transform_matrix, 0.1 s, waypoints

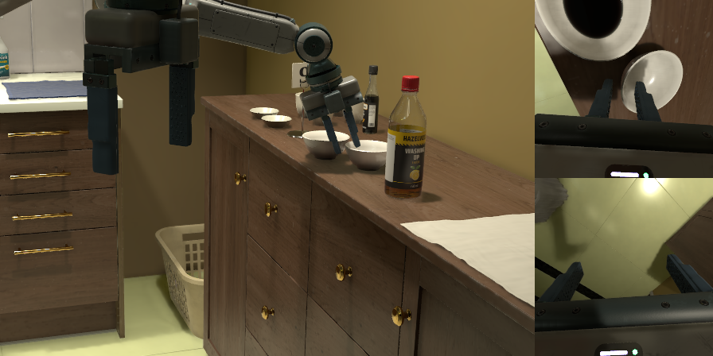R 725 -239 260, 0 0 -100, 0 100 0, 110. L 572 707 50, 30 17 -94, 81 47 35, 28. Camera 1150 -891 447, -41 87 -27, 90 43 3
right matrix: -1.000 0.000 -0.002 0.725 0.000 1.000 -0.002 -0.239 0.002 -0.002 -1.000 0.260; gripper: 0.110
left matrix: -0.501 0.810 0.304 0.572 0.866 0.470 0.173 0.707 -0.003 0.349 -0.937 0.050; gripper: 0.028

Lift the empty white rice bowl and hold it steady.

right matrix: -1.000 0.001 -0.001 0.724 0.001 1.000 -0.001 -0.239 0.001 -0.001 -1.000 0.261
left matrix: -0.502 0.810 0.305 0.572 0.865 0.470 0.176 0.708 -0.001 0.352 -0.936 0.048
